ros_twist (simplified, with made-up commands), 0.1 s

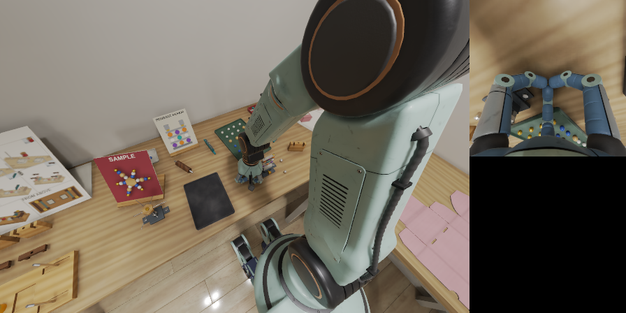R 287 -17 -1, 0 0 -100, 85 52 0, 4, tips 0 -10 132, 9 5 132, -8 5 132. Base. Head -28 55. Camera 43 176 605, 51 -27 -82, -47 -88 0

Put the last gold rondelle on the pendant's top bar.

twist: {linear: {x: 0.002, y: 0.000, z: 0.030}, angular: {x: 0.00, y: 0.00, z: 0.00}}
gripper: {position: 0.000}
thumb: {thumb_x: 0.000, thumb_y: 0.000, thumb_z: 0.000}
index: {index_x: 0.000, index_y: 0.000, index_z: 0.000}
middle: {middle_x: 0.000, middle_y: 0.000, middle_z: 0.000}
cmd_vel: {linear: {x: 0.000, y: 0.000}, angular: {z: 0.00}}
head: {pan: 0.00, tilt: 0.00}
